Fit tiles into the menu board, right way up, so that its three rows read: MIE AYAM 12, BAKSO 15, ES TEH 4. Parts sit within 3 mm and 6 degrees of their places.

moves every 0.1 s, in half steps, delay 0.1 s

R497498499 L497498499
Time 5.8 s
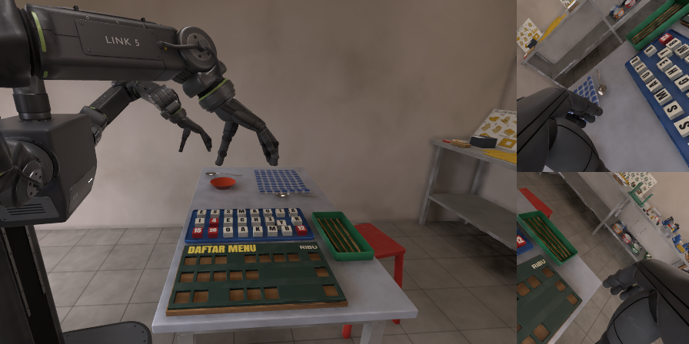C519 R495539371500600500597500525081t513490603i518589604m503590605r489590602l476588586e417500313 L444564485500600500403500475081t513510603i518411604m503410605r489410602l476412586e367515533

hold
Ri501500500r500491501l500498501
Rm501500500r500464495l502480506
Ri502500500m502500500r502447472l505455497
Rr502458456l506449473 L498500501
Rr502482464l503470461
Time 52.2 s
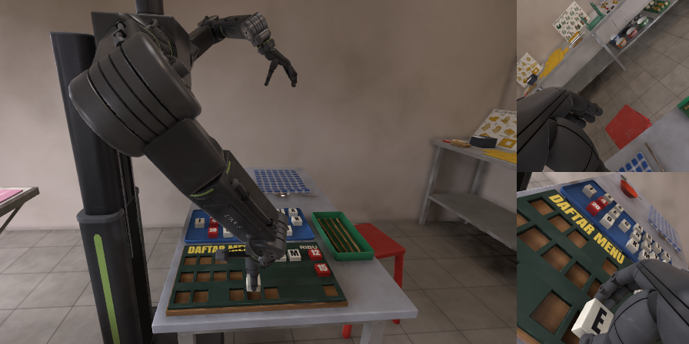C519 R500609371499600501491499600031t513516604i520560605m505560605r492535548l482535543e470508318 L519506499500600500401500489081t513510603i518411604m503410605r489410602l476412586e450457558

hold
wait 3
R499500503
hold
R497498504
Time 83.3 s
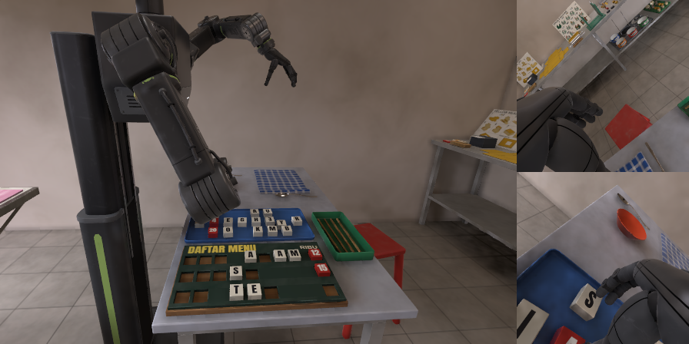C519 R465611462499600499495501600052t512507605i520571606m505571605r492534556l482533550e478554364 L519506500500600500401500489081t513510603i518411604m503410605r489410602l476412586e450457558

Re494512532
hold
R498500501502500499500
hold
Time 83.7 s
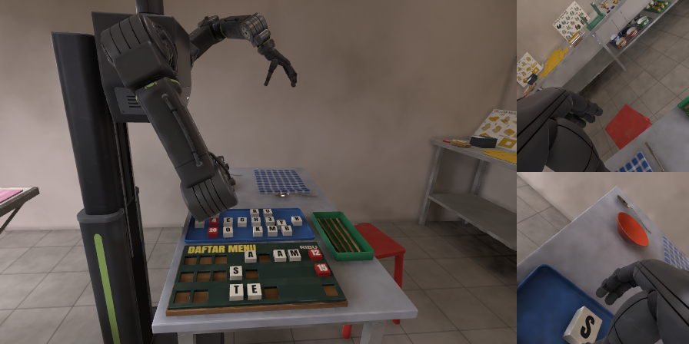C519 R463612468499600499496500600052t512507605i520571606m505571605r492534556l482533550e477558372 L519506500500600500401500489081t513510603i518411604m503410605r489410602l476412586e450457558

hold
R499512498502498499500t500505500i500496500m500495500
R501526497
R502532495i500496500m500495500
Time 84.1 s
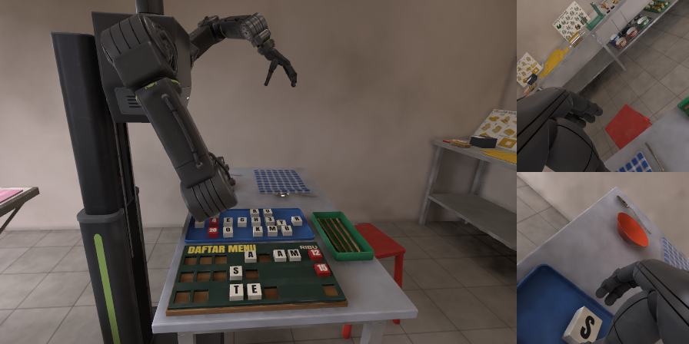C519 R463613469500600500495500600047t512509605i520569606m505569605r492534556l482533550e477558373 L519506500500600500401500489081t513510603i518411604m503410605r489410602l476412586e450457558

R500530496t500504500i500495500m500495500
R498520496t500504500i500495500m500495500
R499510498t500504500i500494500m500495500
Rt500504500i500494500m500495500
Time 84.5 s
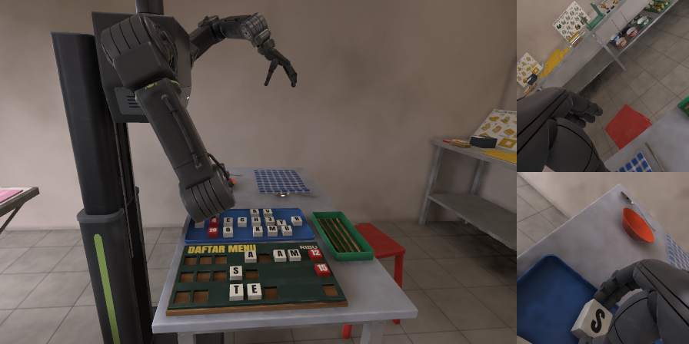C519 R463618468500600501495499600036t512514605i520563606m505562605r492534556l482533550e476558373 L519506500500600500401500489081t513510603i518411604m503410605r489410602l476412586e450457558

R499496498t500501500i500494500m500498500
R499474498t501504499i500498499
R499452494t501511498i499496499m500497499r500500498l500500499
R501448470t501517497i499494498m500494498l500500498
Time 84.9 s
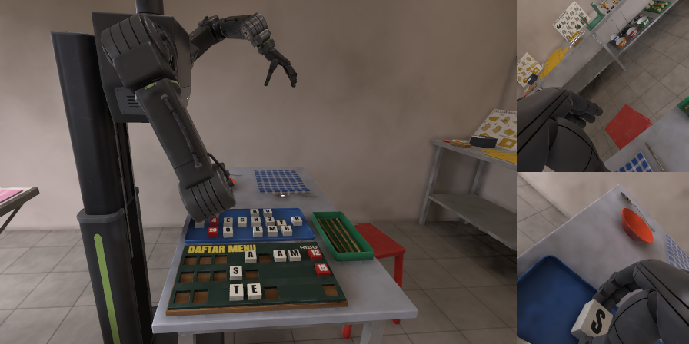C519 R463616468500600500495500600033t512514605i520560606m505560605r492534555l482533550e476558373 L519506500500600500401500489081t513510603i518411604m503410605r489410602l476412586e450457558

R501462439500498500500i499493498r500500497
R503476403t501516497i499491498m499492498l501500498
R505484375r500500498l501500498
R506488359500498500500r500500498e497434372
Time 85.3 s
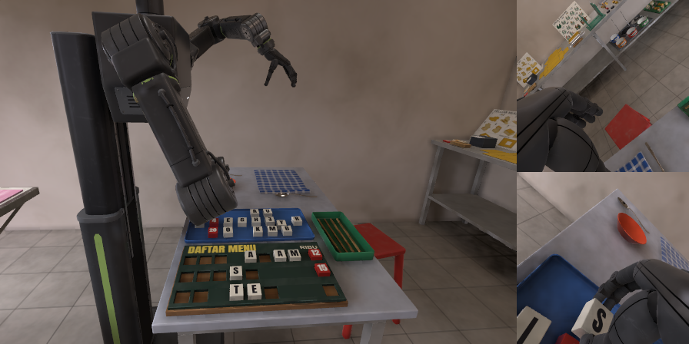C519 R464610458500600501494499600031t512516604i520560605m505560605r492533552l482533547e477555364 L519506500500600500401500489081t513510603i518411604m503410605r489410602l476412586e450457558

R508490353r500500498l500500498
R507492352500498500500
R507492352r500500498l500500498
R507494352500498500500
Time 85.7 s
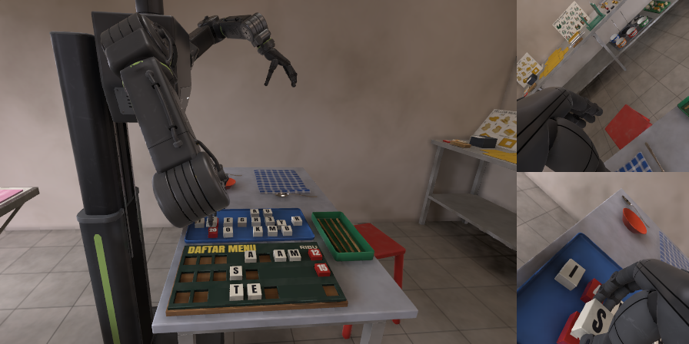C519 R466608434500600501493499600031t512516604i520560605m505560605r492533550l482533545e476544343 L519506500500600500401500489081t513510603i518411604m503410605r489410602l476412586e450457558

R508496353
R508498353498498501500r500501499l500501499
R508498353
R508500353498498501500
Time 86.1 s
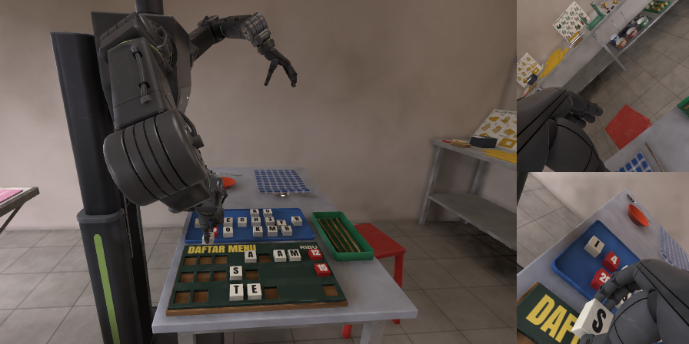C519 R468607410500600501492499600031t512516604i520560605m505560605r492534549l482534544e470526325 L519506500500600500401500489081t513510603i518411604m503410605r489410602l476412586e450457558

R505502357500498500500
R507502374r500501499l500501499e490414471
R508504394e485436478
R509504409
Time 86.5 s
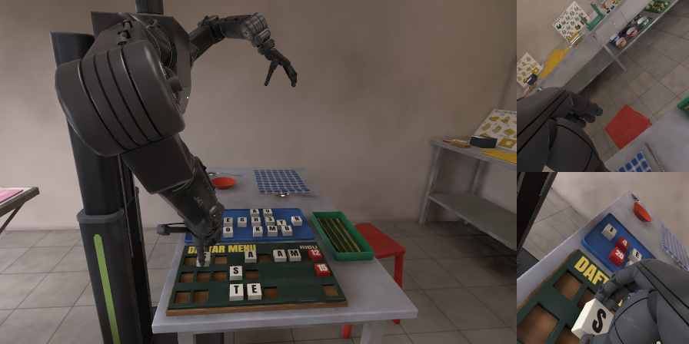C519 R469607387500600502491498600031t512516604i520560605m505560605r492535548l482535543e467509317 L519506500500600500401500489081t513510603i518411604m503410605r489410602l476412586e450457558

R506506412
R505506411m500492497r499501499
R502506423500498500500
hold
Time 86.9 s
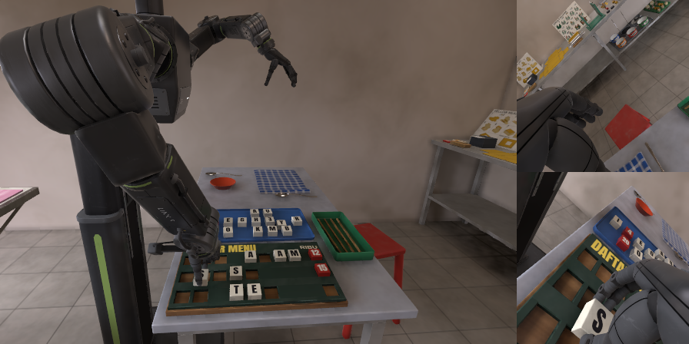C519 R470609372500600501491499600031t512516605i520560605m505560605r491535547l482535542e460503313 L519506500500600500401500489081t513510603i518411604m503410605r489410602l476412586e450457558

R501502479
hold
hold
hold
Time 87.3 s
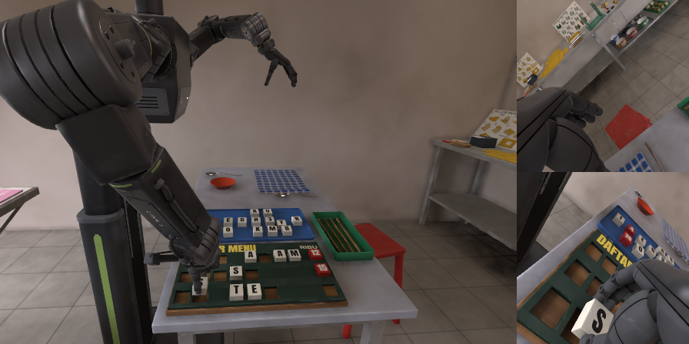C519 R471609368500600501490499600031t512516605i520560605m505560605r491536547l482535542e457502313 L519506500500600500401500489081t513510603i518411604m503410605r489410602l476412586e450457558

R496510502500500496500
R495520503500500491500
R495526503
R496524502499500494500
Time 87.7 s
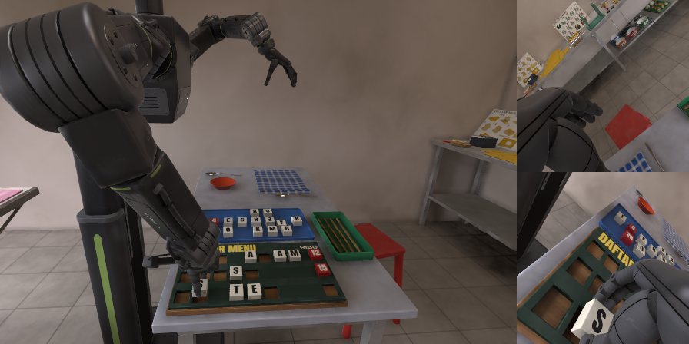C519 R471611368503600501490499600031t512516605i520560605m505560605r491536547l482535542e458502313 L519506500500600500401500489081t513510603i518411604m503410605r489410602l476412586e450457558

R498518501
R498514501
R498510501
hold
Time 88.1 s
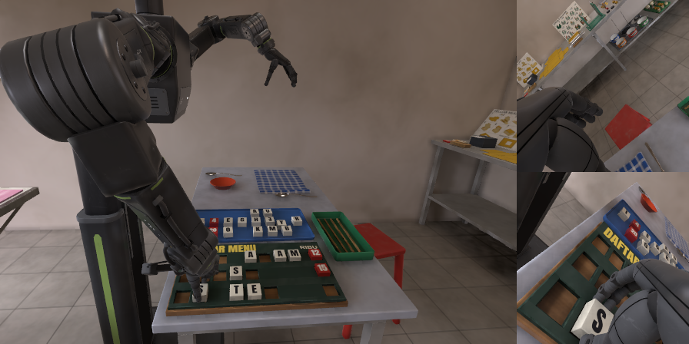C519 R471614368505600501490500600031t512516605i520560605m505560605r491536547l482535542e459505314 L519506500500600500401500489081t513510603i518411604m503410605r489410602l476412586e450457558

hold
hold
Rt501512498i499494499m500495498
R497498499t500504500i500498500m500498500
Rt500499500i500501500m500501500
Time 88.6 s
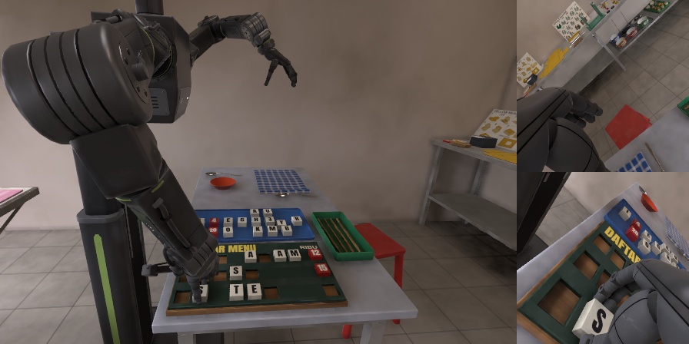C519 R470615368505600501491500600032t512516605i520560605m505560605r491536547l482535542e460506314 L519506500500600500401500489081t513510603i518411604m503410605r489410602l476412586e450457558

R497494499t500499500i500501500m500501500
R498480501t500499500i500502500m500502500
R498466505t500498500i500502500m500502500
R498466528t500495500i500506500m500506500r500499501l500500501
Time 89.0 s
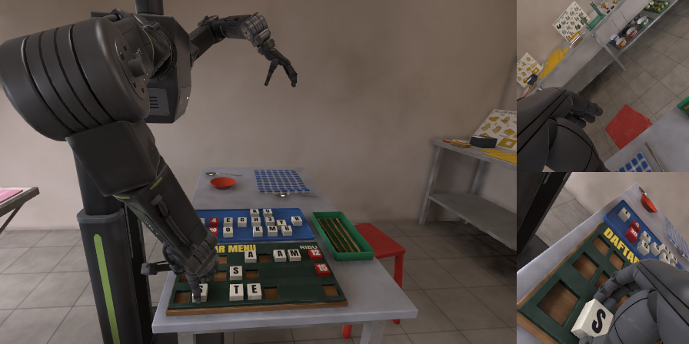C519 R470613368505600501490500600036t512514605i520562606m505562605r491536547l482535542e459505314 L519506500500600500401500489081t513510603i518411604m503410605r489410602l476412586e450457558

R495474554t500493500i500509500m500509500r501498503l501498502
R493484577499500503500t501495500r500499505l500499503e527518509
R495488589l501498505e531530514
R494490597501500502500r500500502e524546517
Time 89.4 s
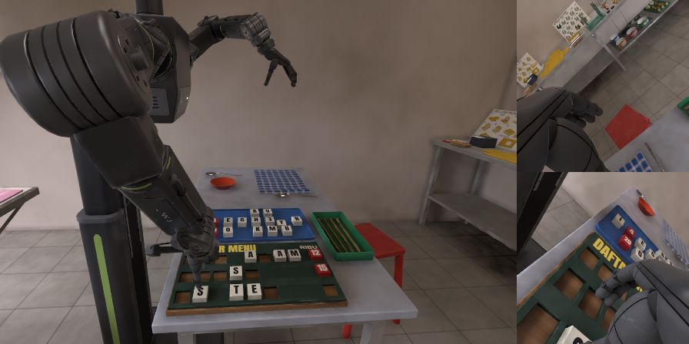C519 R470609376504600500490500600051t512507605i520571606m505571605r492534551l482534545e460504314 L519506500500600500401500489081t513510603i518411604m503410605r489410602l476412586e450457558

R492492611501500502500r500500502l500500503e520562522
R492496624l500500502
R493496635r500500502
R494498641r500500502
